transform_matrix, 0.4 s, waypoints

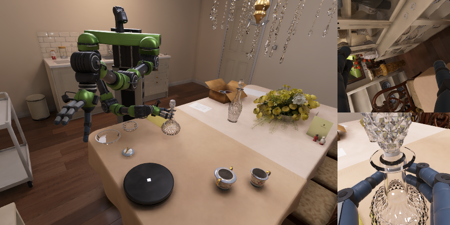R 251 414 166, -25 93 -28, 97 26 0, 29, tips 0 -22 145, 12 23 146, -12 25 146. L 906 156 412, 82 3 -58, -58 3 -81, 126, tips 0 75 145, 12 -74 147, -12 -74 147. Camera 1352 495 735, -89 -8 -45, -11 99 5
right matrix: -0.071 0.966 -0.250 0.251 0.266 0.260 0.928 0.414 0.961 0.000 -0.276 0.166; gripper: 0.029; thumb: 0.000 -0.022 0.145; index: 0.012 0.023 0.146; middle: -0.012 0.025 0.146
left matrix: 0.009 -0.579 0.815 0.906 -0.999 0.030 0.033 0.156 -0.044 -0.815 -0.578 0.412; gripper: 0.126; thumb: 0.000 0.075 0.145; index: 0.012 -0.074 0.147; middle: -0.012 -0.074 0.147

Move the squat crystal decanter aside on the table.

right matrix: -0.072 0.966 -0.249 0.196 0.264 0.259 0.929 0.466 0.962 0.001 -0.274 0.168; gripper: 0.015; thumb: 0.000 0.001 0.135; index: 0.012 0.005 0.140; middle: -0.012 0.005 0.140
left matrix: 0.009 -0.579 0.815 0.906 -0.999 0.031 0.033 0.155 -0.044 -0.815 -0.578 0.412
